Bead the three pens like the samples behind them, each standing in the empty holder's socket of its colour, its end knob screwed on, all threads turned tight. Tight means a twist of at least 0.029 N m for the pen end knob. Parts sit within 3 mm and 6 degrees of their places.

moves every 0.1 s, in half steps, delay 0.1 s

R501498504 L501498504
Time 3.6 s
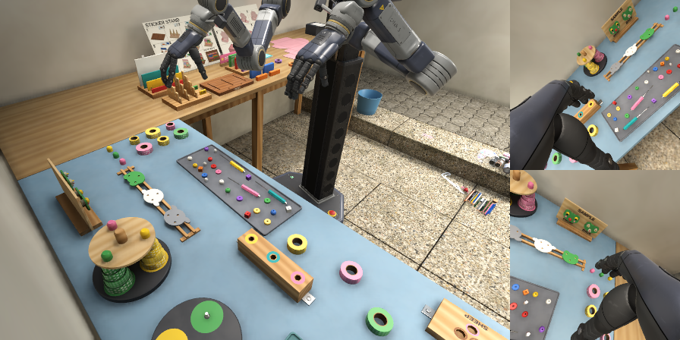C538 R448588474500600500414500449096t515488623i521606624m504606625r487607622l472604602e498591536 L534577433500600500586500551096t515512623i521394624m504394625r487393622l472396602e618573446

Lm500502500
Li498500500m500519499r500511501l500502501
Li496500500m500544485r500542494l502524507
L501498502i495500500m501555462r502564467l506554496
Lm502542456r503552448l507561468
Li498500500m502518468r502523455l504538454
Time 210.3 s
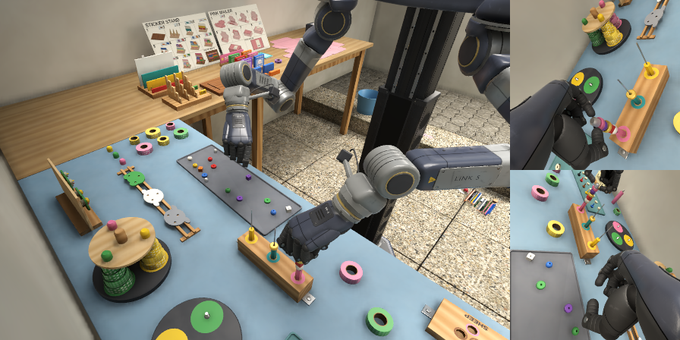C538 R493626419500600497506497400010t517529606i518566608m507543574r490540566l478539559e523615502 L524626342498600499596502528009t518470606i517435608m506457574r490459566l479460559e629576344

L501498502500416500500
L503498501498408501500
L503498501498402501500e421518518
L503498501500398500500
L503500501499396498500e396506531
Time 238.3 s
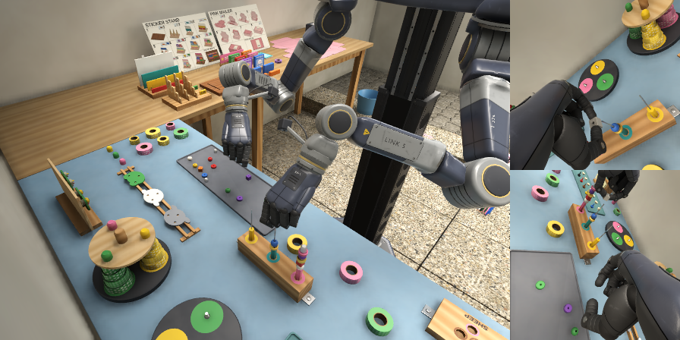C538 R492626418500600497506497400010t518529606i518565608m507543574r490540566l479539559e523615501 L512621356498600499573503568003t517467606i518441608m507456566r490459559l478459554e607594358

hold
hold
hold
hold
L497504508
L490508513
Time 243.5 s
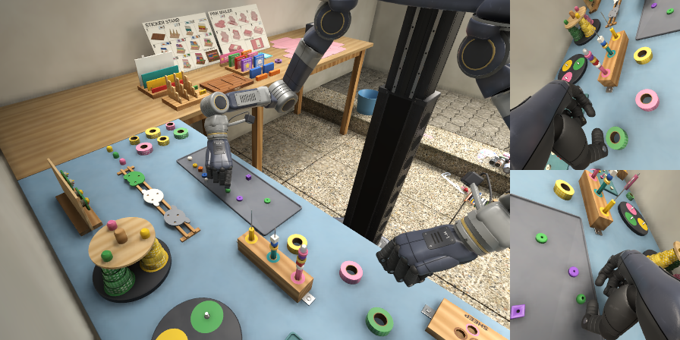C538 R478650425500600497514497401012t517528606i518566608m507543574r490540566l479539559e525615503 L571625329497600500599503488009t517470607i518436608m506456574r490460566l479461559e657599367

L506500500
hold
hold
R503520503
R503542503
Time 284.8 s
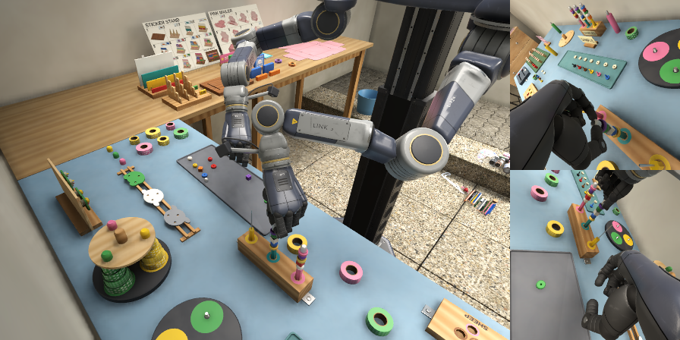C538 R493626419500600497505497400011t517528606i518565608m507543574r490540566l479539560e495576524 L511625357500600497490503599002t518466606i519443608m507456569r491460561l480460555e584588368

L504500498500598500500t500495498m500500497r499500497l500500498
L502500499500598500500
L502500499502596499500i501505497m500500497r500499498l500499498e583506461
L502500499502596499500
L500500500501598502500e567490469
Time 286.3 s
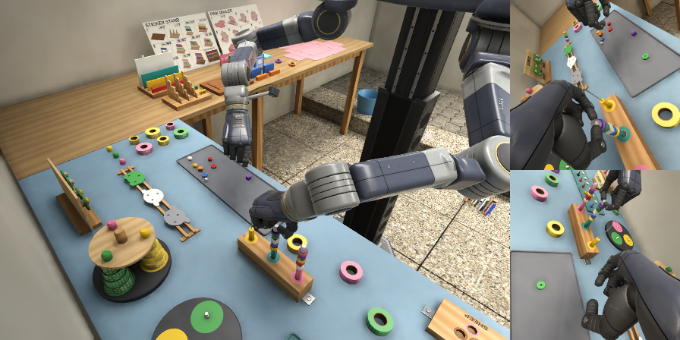C538 R493626419500600497505497400011t517528606i518565608m507543574r490540566l479539560e495576524 L510626356499600502554502416002t518466606i519443608m506455563r490457556l478459551e595577353

L502498504500540500500
hold
hold
L504498500500500500500
hold
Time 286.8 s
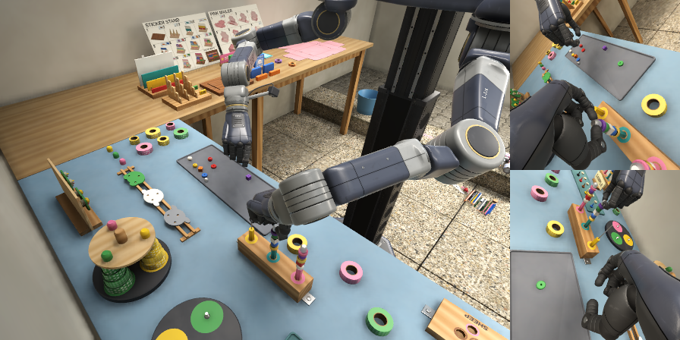C538 R493626419500600497505497400011t517528606i518565608m507543574r490540566l479539560e495576524 L510625357499600502538502408002t518466606i519443608m506455563r490457556l478459551e589574355

hold
Lt500497499i500503498
Lt500499500i500501500
Lt500501500i500499500
L503500501t500503500i500497500
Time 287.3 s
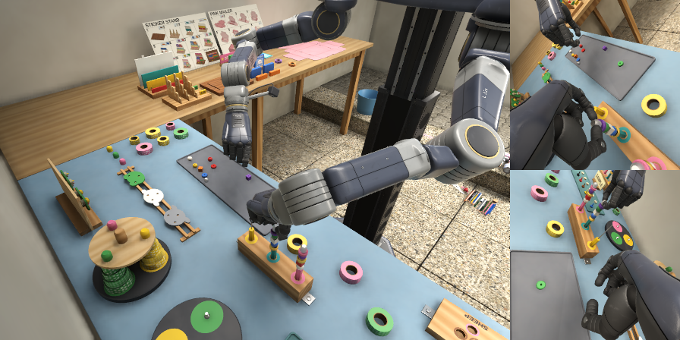C538 R493626419500600497505497400011t517528606i518565608m507543574r490540566l479539560e495576524 L510625357499600502538502408003t518466606i519442608m506455563r490457556l478459551e588574355

Lt500504500i500496500
Lt500505501i500494499m500500502r500501501l500501501
Lt500502500i499496500m500501506r500501502l501502503
Lm500502507r500502506l500502505
L504498500500486500500m500501507r500501504e516502491
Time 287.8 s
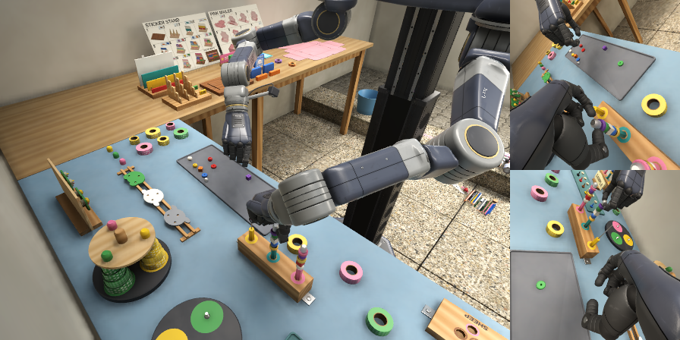C538 R493626419500600497505497400011t517528606i518565608m507543574r490540566l479539560e495576524 L510626357499600502538502408010t518471606i518436608m507456568r490458558l479460554e588574355

L504500498500452500500m500500506r500501507l500500502
L504500498498422501500l501500502
L506498500499410503500e590540477
L506496500501408502500
L503498503503410501500l500500502e556540505
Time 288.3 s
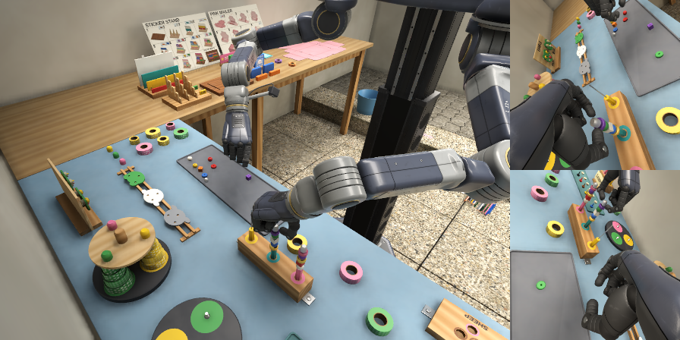C538 R493626419500600497505497400011t517528606i518565608m507543574r490540566l479539560e495576524 L510626356498600500588502453010t518471606i518436608m507456574r490459565l479461557e609582350

L502498504501412502500m500500501r500500501e532558525
L501498502501412502500l500500502
L503498501500410500500
L504498500500408500500
L504498500500406500500
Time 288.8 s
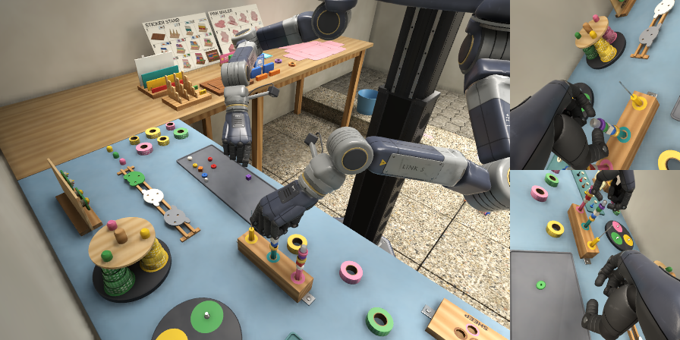C538 R493626419500600497505497400011t517528606i518565608m507543574r490540566l479539560e495576524 L511625356497600500593503536010t518471606i518436608m507457574r490459566l479461559e613593356

L504500500499402498500
L503500501499400498500
L503500501499402498500e416490533
L505500502499402498500e412474528
L505498502499402498500
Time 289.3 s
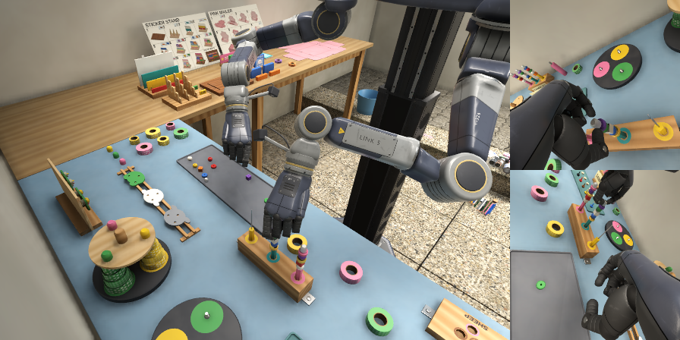C538 R493626419500600497505497400011t517528606i518565608m507543574r490540566l479539560e495576523 L511626356498600498527502596010t518471606i518436608m507457574r490459566l479461559e594593364

L503498503499402498500
L504498505499406498500e417464550
L504498505499416498500
L503498503500430500500e440454532
L503500503500458500500
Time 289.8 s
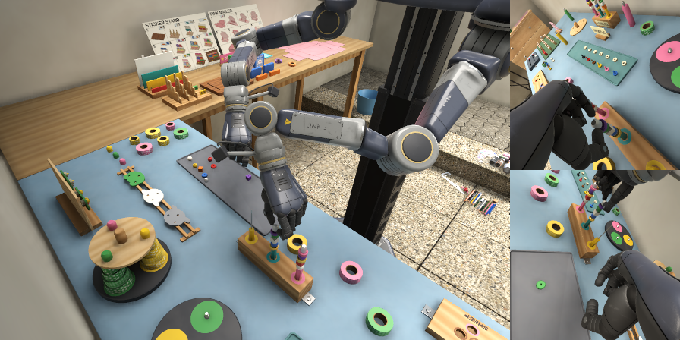C538 R492626419500600497505497400011t517528606i518565608m507543574r490540566l479539560e495576524 L511626357501600498447503585010t518471606i518436608m507457574r490459566l479461559e574584376

hold
hold
L504498498
hold
Lt500499500i500501499
Lt500495500i501505500
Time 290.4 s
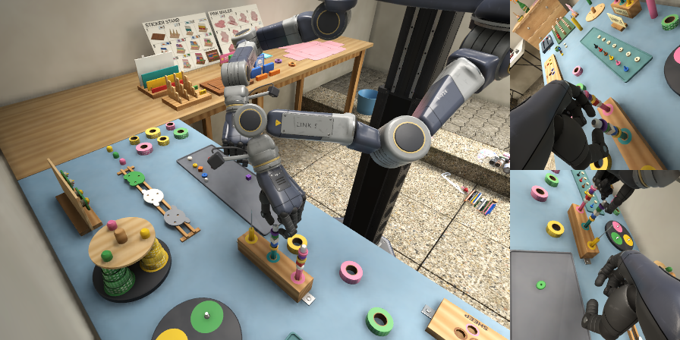C538 R493626419500600497505497400011t517528606i518565608m507543574r490540566l479539560e495576524 L511626357502600497442503581009t518471606i518436608m507457574r490459566l479461559e572583376

L502498499
L501498497i500505500
Li500505500
Lt500502500i500501500
L503500501t500501499i501502498m500500499r500500499
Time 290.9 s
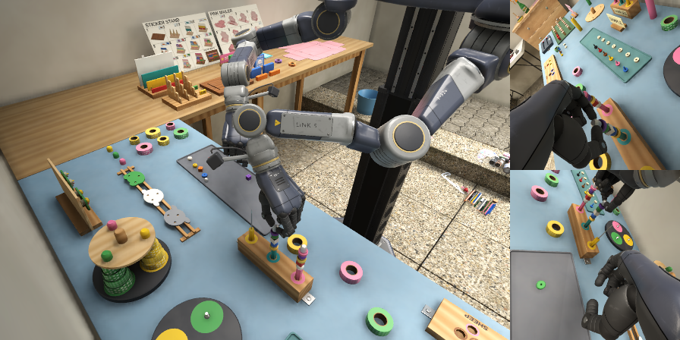C538 R493626419500600497505497400011t517528606i518565608m507543574r490540566l479539560e495576524 L511625357501600497442503582003t518467607i518442609m507457574r490459566l479461559e572582377

L503500501500526500500t500497498i501504497m500500497r500500497l500500497e517506480
L504500498500566500500l501500497
L506500498502590499500t500495498m500500497r500500497
L506500498502596499500i500504499m500500497r499500497l501499498e581526444
L504500498500596500500m500500497l500500498
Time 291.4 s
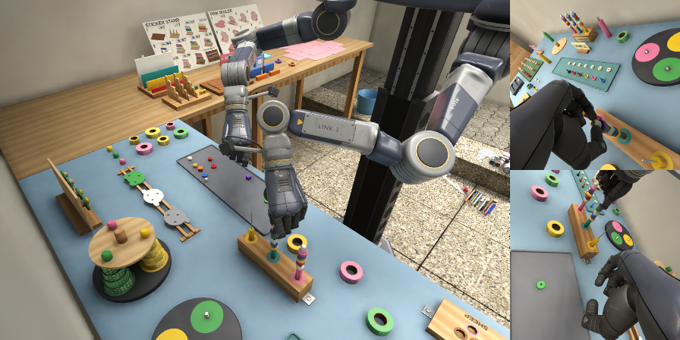C538 R493626419500600497505497400011t517528606i518565608m507543574r490540566l479539560e495576524 L511625356500600497500503600002t518466606i519443607m507456570r490459562l479461556e586588365

L503500501500598500500m500500497r500500497l500500498e586514451
L503500501502598499500m500500497l500500498
L502500499502596499500m500500497r500499497l500499498e582502463
L500502500501596502500
L500502500501596502500m500500497r500499497l500499498e562488472
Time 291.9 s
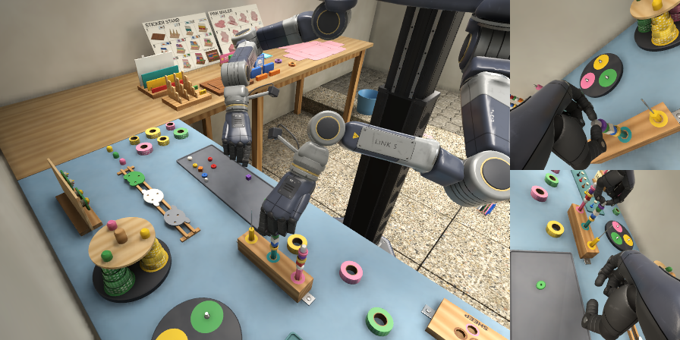C538 R493626419500600497505497400011t517528606i518565608m507543574r490540566l479539560e495576524 L511625356498600498580503560001t518466606i518442608m507456566r490459558l479460553e609590354

L502502499502594499500
L501500497502588499500
L498500496503584501500t500497499i501505498m500499499r499499499l500499499
L497500497501582502500
L498500501500582500500
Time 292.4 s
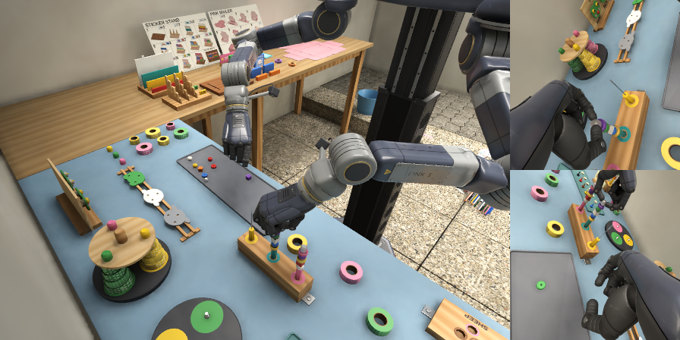C538 R493626419500600497505497400011t517528606i518565608m507543574r490540566l479539560e495576524 L510625356497600500598503479002t518466606i518443608m507456563r490458556l478458551e613584350

L501500502502586499500
L499502503502590499500
L499502503500592500500
L501502502500590500500
L502500504500566500500
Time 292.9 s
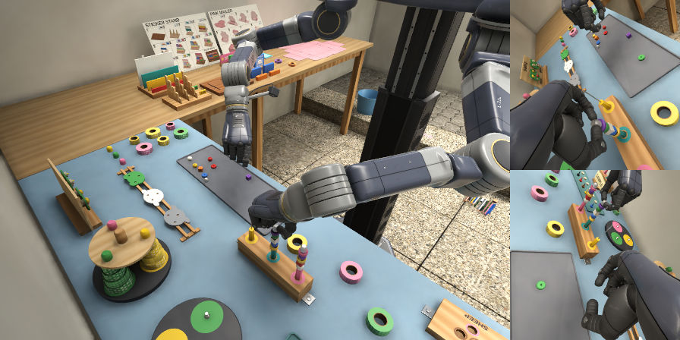C538 R493626419500600497505497400011t517528606i518565608m507543574r490540566l479539560e495576524 L510626356498600502550503413002t518466606i519443608m507455563r490458556l478458551e593576353

L502500504500530500500
hold
L506500500
Li501504498r500499499
Lt499499500i500503499r500499500l501500501
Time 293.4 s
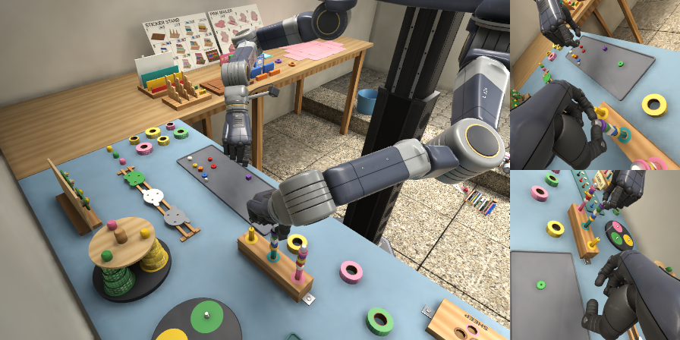C538 R493626419500600497505497400011t517528606i518565608m507543574r490540566l479539560e495576524 L510625357499600503538503407002t518466606i519443608m507455563r490458556l478458551e588574355

Li500502499m500500501r500500501
Lt500499500i500501500l500500501
L503500501t500501500i500499500m500500499r500501500l500500499
Lt501502500i500498500m500500499r500500499
Lt501504500i500497500l500500499
Lt500505500i499496500
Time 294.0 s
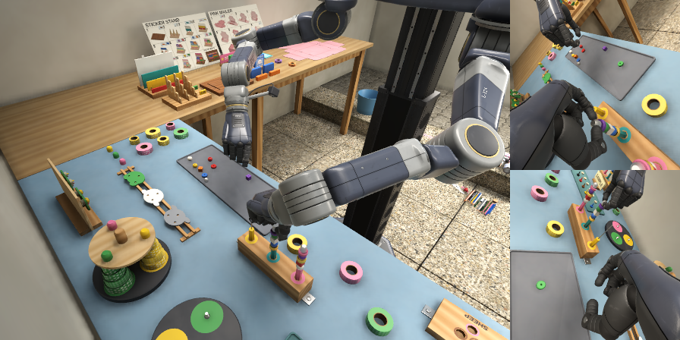C538 R493626419500600497505497400011t517528606i518565608m507543574r490540566l479539560e495576524 L510626357499600502538503407004t518467606i518441608m507455563r490458556l478458551e588574355

Lt499503500i499495500m500500502r500501501l500501501
Lt499501500m500501506r500503503l500500503
L503498501500494500500r500501506l501501503e505496496
L504500500500462500500t500499500m500500506r500501505l501502506e545516479
L504498498500428500500m500500506l501501503
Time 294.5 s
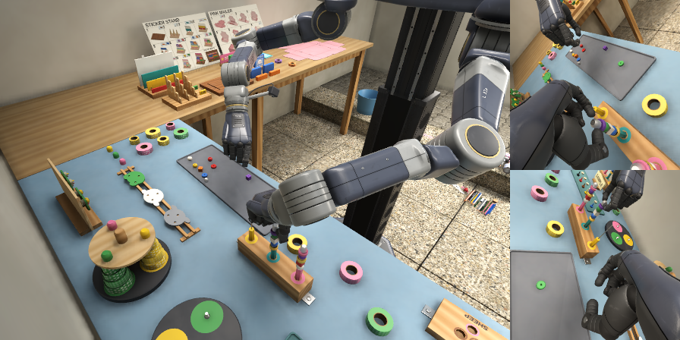C538 R493626419500600497505497400011t517528606i518565608m507543574r490540566l479539560e495576524 L509626357499600502543502410010t518471606i517436608m507456568r490460560l478459554e593575353

L506498498500412500500r500500502
L506498500501408502500r500500502l500500502
L505498502501410502500r500500502
L502498504500412500500r500500502e540548518
L501498502500410500500r500500502l500500501
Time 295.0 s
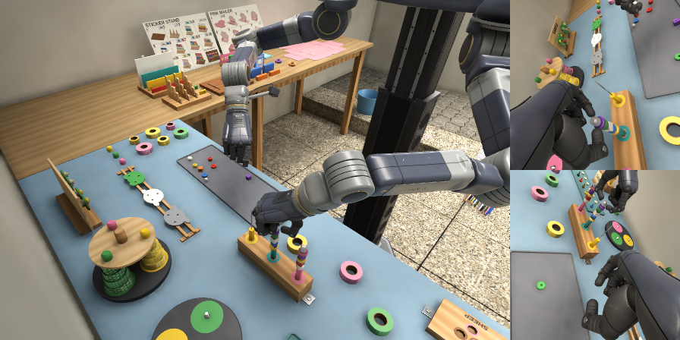C538 R493626419500600497505497400011t517528606i518565608m507543574r490540566l479539560e495576524 L510626356498600500596502471009t518470606i517435608m507456573r490460564l478460558e613587351

L503498501500410500500e505538522
L504498500500410500500m499500501l501500501
L504498500500406500500
L503498501500402500500
L503500501499402498500e430502529
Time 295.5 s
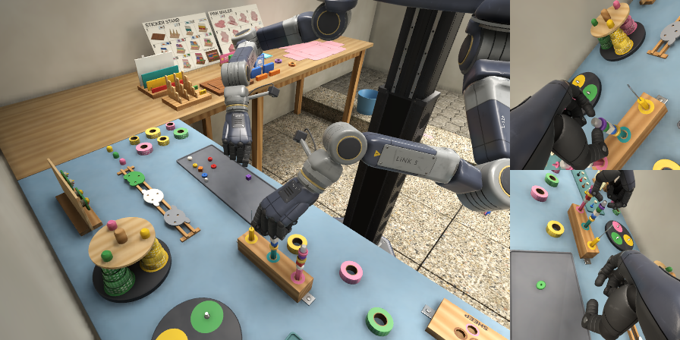C538 R493626419500600497505497400011t517528606i518565608m507543574r490540566l479539560e495576524 L511625356497600499583503555009t518470606i517435608m506457574r490460566l479460559e608595358

L504500500499402498500
L505500502499400498500e413478530
L503500503499400498500
L503498503499402498500e408470545
L504500505501402497500
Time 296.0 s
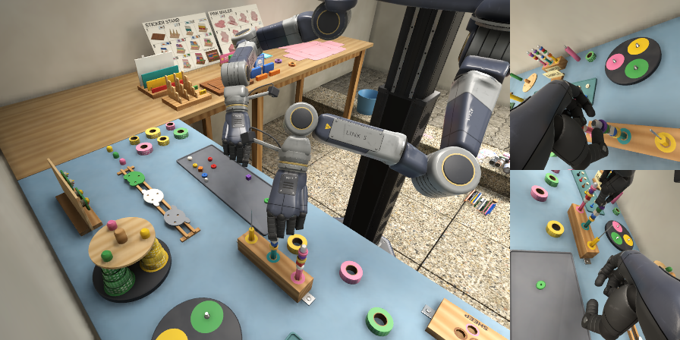C538 R493626419500600497505497400011t517528606i518565608m507543574r490540566l479539560e495576524 L511626356499600498505502600009t518470606i517435608m506457574r490460566l479460559e586590368

L503498503499402498500
L504498505499418498500e432450539
L504498505500458500500
L504498500500488500500
hold
